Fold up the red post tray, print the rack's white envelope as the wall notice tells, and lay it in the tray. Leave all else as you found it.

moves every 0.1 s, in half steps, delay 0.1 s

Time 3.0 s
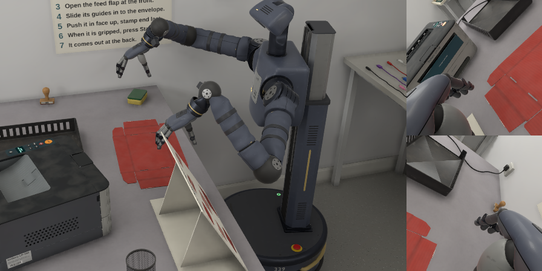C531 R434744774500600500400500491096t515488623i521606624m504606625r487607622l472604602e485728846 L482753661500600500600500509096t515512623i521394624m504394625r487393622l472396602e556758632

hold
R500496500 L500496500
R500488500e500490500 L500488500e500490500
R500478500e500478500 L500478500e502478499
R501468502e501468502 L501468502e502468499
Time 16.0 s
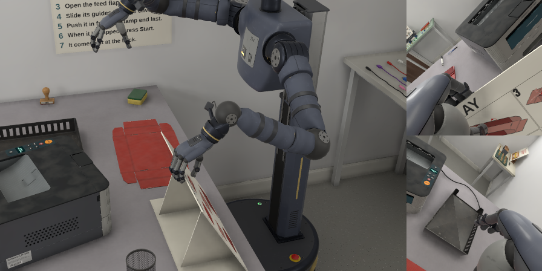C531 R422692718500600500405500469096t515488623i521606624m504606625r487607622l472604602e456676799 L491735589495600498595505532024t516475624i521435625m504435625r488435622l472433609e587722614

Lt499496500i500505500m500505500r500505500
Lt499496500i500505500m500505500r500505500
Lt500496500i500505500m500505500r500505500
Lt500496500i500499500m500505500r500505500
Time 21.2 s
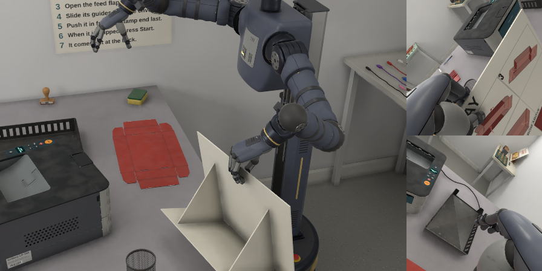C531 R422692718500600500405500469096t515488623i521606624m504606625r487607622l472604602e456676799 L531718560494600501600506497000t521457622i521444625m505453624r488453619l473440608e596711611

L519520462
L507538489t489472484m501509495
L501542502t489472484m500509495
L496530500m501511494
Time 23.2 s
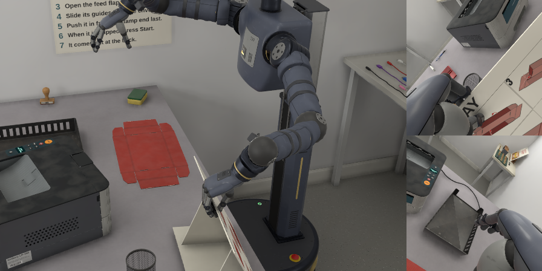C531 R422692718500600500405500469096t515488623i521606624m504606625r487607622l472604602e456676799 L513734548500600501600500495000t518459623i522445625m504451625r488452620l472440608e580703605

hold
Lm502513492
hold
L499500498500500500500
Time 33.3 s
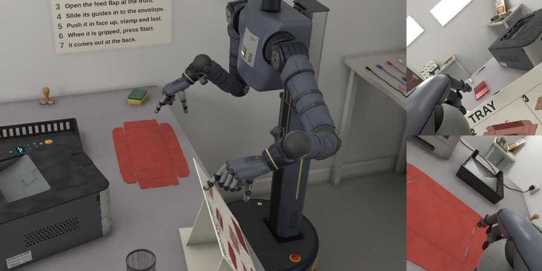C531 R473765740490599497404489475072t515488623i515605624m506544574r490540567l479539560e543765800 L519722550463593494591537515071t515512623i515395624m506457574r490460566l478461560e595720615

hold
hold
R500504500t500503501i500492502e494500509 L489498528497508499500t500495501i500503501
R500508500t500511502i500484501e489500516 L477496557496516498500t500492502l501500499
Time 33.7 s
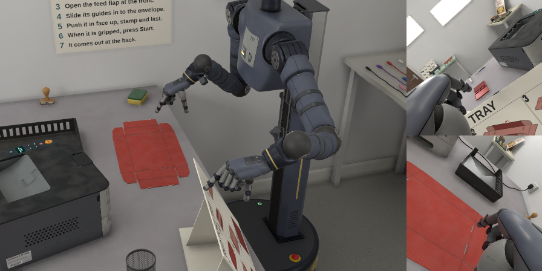C531 R473765741490599498404489475072t515488623i515605624m506544574r490540567l479539560e543765800 L519722550463593494592537515071t515512623i515395624m506457574r490460566l478461560e595720615

R500512500t500511501i500485497e489498521 L466492585492522495500t500486503i500510503m500500498r500499498l501500498
R500514500t500511500i500489492e490496522 L457490605490526495500t500500501i500502500m500499500r500500499l501500500
R501516502t500509496i501488483e489496524 L454492611490528495500m500500501l500500501
R501516502t500510490e490498522 L454490611491530496500r500500501
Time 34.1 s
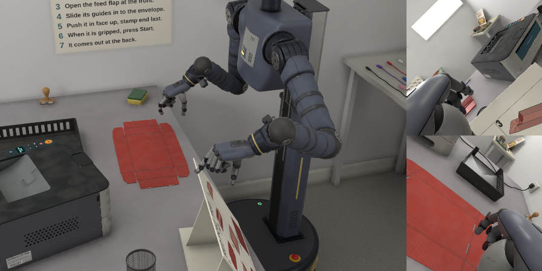C531 R473768740490599498404489475047t515502624i515584619m506544574r490540567l479539560e541765804 L511720570465594494594534496059t515504625i515403626m506456573r490460565l479461559e596724617

R500516500t500512483i500497492e498498515 L453492614492530495500
R500514500t500507489i500500498 L453492614491530496500
R500514500t500504493 L452490612491530496500e494482487
R498516501t499500501i500497499r500501499l500500499 L452492612490530495500
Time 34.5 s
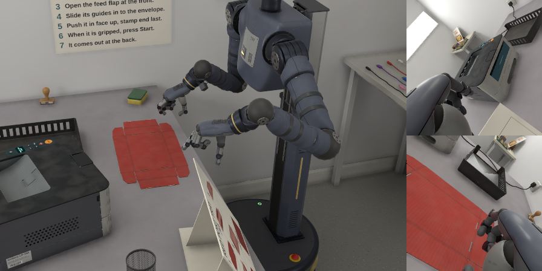C531 R473772740490599498404490475031t516515609i516578608m506544574r490540567l479539560e540764808 L500719595468594494591530472062t515507624i515403626m506457574r490460566l479461560e596724617

R498516501t500504500i501494498m500500498r500500497l500500498 L453496614490530495500
R500516500t500501499i500499500m501500500r500500499l501500500 L452502612492528495500
R500514500t501504497i500498500m500500499r500500499l501500499 L454510611492528495500
R500514500t500499498i499504501m500500501r500500501l500500501 L454518611491530496500
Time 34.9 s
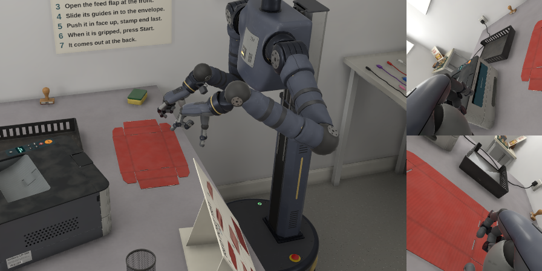C531 R473775740490599498404489475027t515517608i516574607m507544573r490540565l479539559e541764809 L490719620471595493584522451062t515507624i515403626m506457574r490460566l479461560e592717612

R501516502t500499499 L455528609491530496500e444490486
R500516500 L455536606492528498500e423524501
R500516500 L454544604493526497500e414546514
R500514500 L455552601492526495500
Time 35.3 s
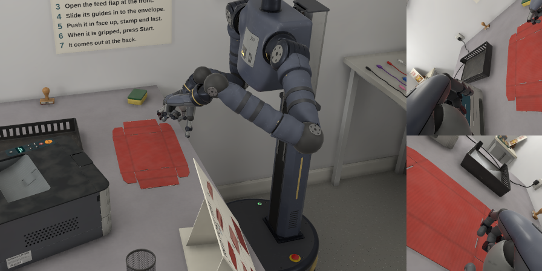C531 R473779740490599498404489475029t516517607i516577607m506544574r490540566l478539560e543764811 L479727646473596492571514431062t515507624i515403626m506457574r490460566l479461560e575717610

R500514500 L458558599492526498500
R500516500 L461562595492524498500
R501516502 L462566594491524496500
R501516502 L461568593491524496500
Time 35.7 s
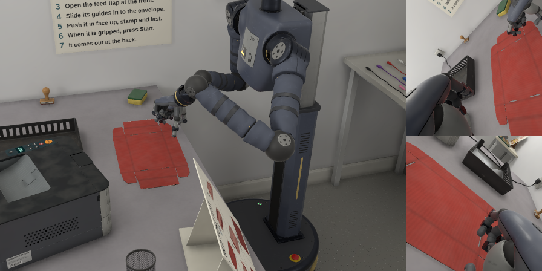C531 R473782740490599498404489475029t516517607i516577607m506544574r490540566l478539560e544763811 L471739665475596491558508419062t515507624i515403626m506457574r490460566l479461560e561726615

R500516500 L461568593493524497500
R500514500 L464568593493524497500
R500514500 L464568593492524498500
R500514500 L464568589492522498500
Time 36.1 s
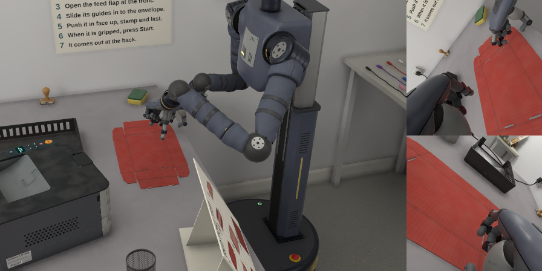C531 R473785741490599498404490475029t516517607i516577607m506544574r490540566l478539560e545763813 L462755685476597490542501409062t515507624i515403626m506457574r490460566l479461560e546734627

R500516500499500498500 L467578580493520497500
R500516500 L473588566493518497500
R500512500 L485592540
R500510500 L495588515
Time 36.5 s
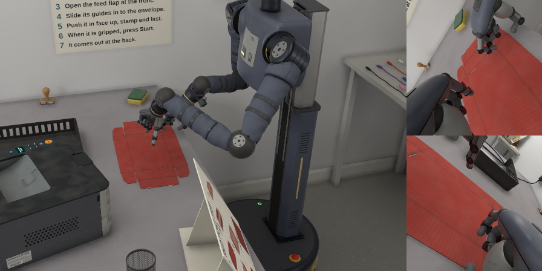C531 R473789741491600497404490475029t516517607i516577607m506544574r490540566l478539560e545763813 L455773702477597488528494404062t515507624i515403626m506457574r490460566l479461560e534740640

R502510499 L500572500501500502500
R502506499 L503552498
R500502500 L502528499
hold
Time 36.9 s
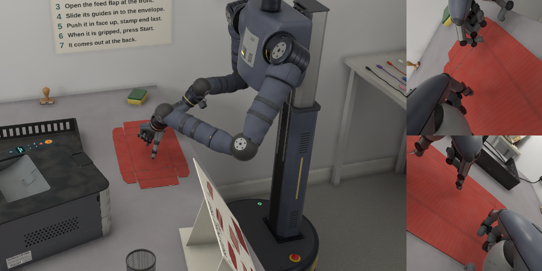C531 R473790740491600497404490475029t516517607i516577607m506544574r490540566l478539560e546763814 L455787702477597488528495404062t515507624i515403626m506457574r490460566l479461560e537745643

hold
hold
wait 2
L498514497
R502500499499500503500 L498528497
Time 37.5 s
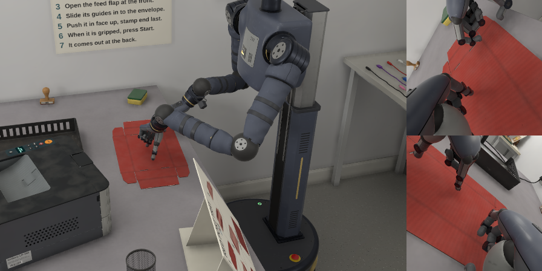C531 R473790741491600497404490475029t516517607i516577607m506544574r490540566l478539560e546763814 L455788702476596488528495404062t515507624i515403626m506457574r490460566l479461560e538745644

R500512500 L499530498
R497524499 L500524500
R496526500 L502526499
R496522500 L499532498i501494498
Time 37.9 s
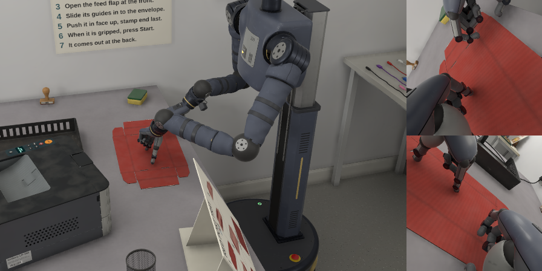C531 R473793740489599497404489475029t516517607i516577607m506544574r490540566l478539560e547762814 L455791702476596489528496404062t515507624i514404626m506457574r490460566l479461560e538746644

R493518500 L499536498495500496500i502493498
R487512499 L498538497i503492498
R483508499e485502498 Li504492498
R476508499t501500500e480504498 Li504491497
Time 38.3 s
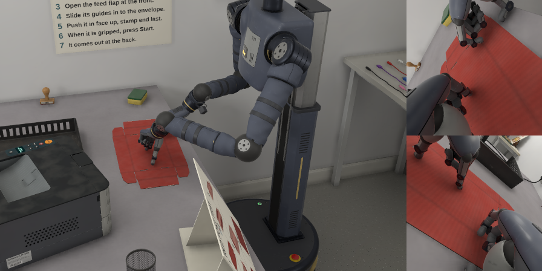C531 R473796740489599497404489475029t515516607i516577607m506544574r490540566l478539560e546762814 L455792702474596492528499404063t515508624i513403626m506457574r490460566l479461560e539746644

R474506500e483504496 Li505491497
R475506502e486502497
R477506500 Li506490497
Rt500503499 L500536500i507490496
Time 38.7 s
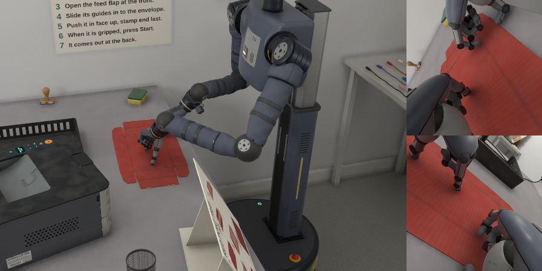C531 R470795740490599497404489475032t516514608i516577607m506544574r490540566l478539560e543763813 L455792702474596491529499404063t514507624i512402625m506457574r490460566l479461560e539746645

R486506500 Li508489496
R487504499t500504498 Li509488496
R487502499 Lt502501500i510487495
Rt500505498 Li509489496
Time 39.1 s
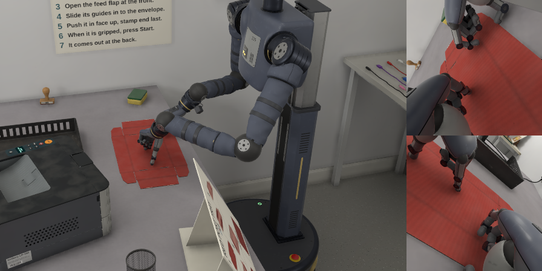C531 R470796740490599497404489475031t516515607i516577607m506544574r490540566l478539560e543763813 L454792702474596490529498404066t514508624i513397624m506457574r490460566l479461560e539746645

R487500499 Li510490496
Lt502498501i506495499
Rt501504498 Lt501492502i502506502m500500499r500500499l500500499
Lt502486503i502515505m500500497r500500497l500500497
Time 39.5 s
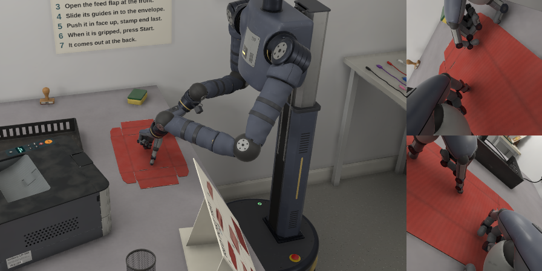C531 R469796740490599497404489475030t515516607i516577607m506544574r490540566l478539560e543763814 L454792702474596490529497404067t514507624i514393623m506457574r490460566l479461560e539746645

Lt502477503i503525506l501500497
Lt503476503i504527506m500500497r500500497
R492500498t502503498 Lt503476503m500500497r500500497l501499498
R492498498 Lt504482502i504521504m500500497l501500498
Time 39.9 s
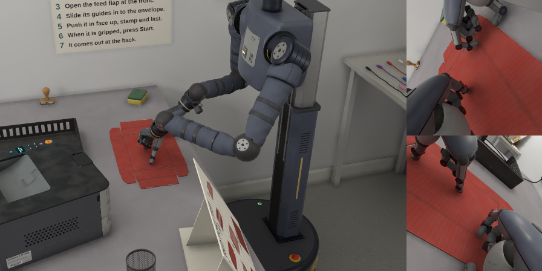C531 R469796741489599497404489475029t515517607i516577607m506544574r490540566l478539560e543763814 L454792703474596490529498404060t511503625i511398624m506457571r490460563l479461557e538746645

R492494498 Lt505487502i505517504m500500497r500500497l500500498
R491492496t501501498 Lt505491502i505514504m500500497l500500498
R491492496t501501499 Lt505494501i505512503m500500497r500499497l500500498
R490490495 Lt505496501i505510503m500500497l500499498
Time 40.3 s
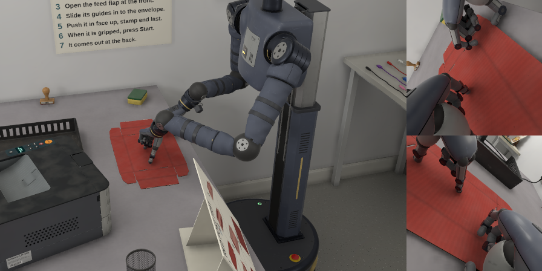C531 R469795741489599497404489475028t517518606i516577607m506544574r490540566l478539560e543763814 L454792703474596490528497404058t510500626i511398624m506457567r490460560l479460554e538746645

R490490495t500500499 Lm500500497r500499498l500499498
R490488495 Lt504496501i504507502m500499498
R488486496 Lt504497501i504506502r500499499l500499499
R489488497t499499500 Li504505502m500499500
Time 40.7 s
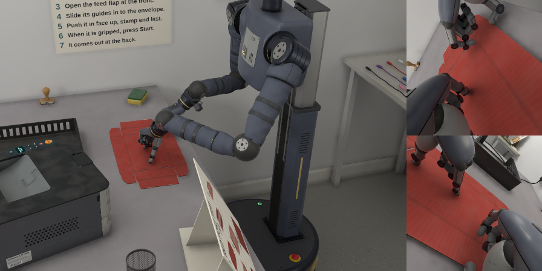C531 R468792740489599497404488475027t517518606i516577607m506544574r490540566l478539560e542763813 L454792703474596490528497404059t510502625i511400625m506456563r490459557l478459552e538746645

R489486497 Lt504498501r499499500
R488486496t499498501 Lm500500501l500500501
R487486494
R484486493t500499500 Lt504495501i504508503l501500500
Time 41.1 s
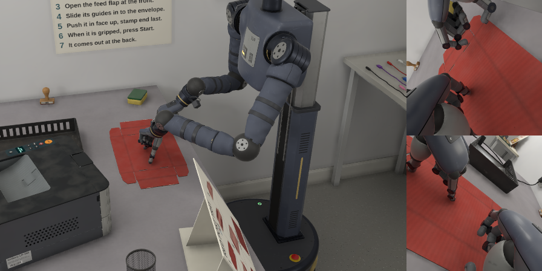C531 R467789740489599497404489475028t516517606i516577607m506544574r490540566l478539560e540763812 L454792703474596490528497404059t510501626i511399624m506455564r490458557l478458552e538746645

R482488495 Li504509503m500500499r500499499
R485494495 Ll500500499
R491496496 Lt505495501m500499499
R502496499 Lt505496501i505509503
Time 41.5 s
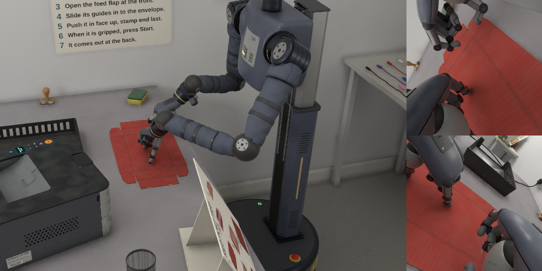C531 R464786739489599497404489475029t516517607i516577607m506544574r490540566l478539560e537764810 L454792703474596490528497404059t510501626i511399624m506456563r490457557l478458552e538746645

R514494503 Lt505497501i505507503
R526500507 Lt505498501
R534508509 Lt504499500i504506502m500501501
R530528510502498499500 Li504506502r500500501l501500501
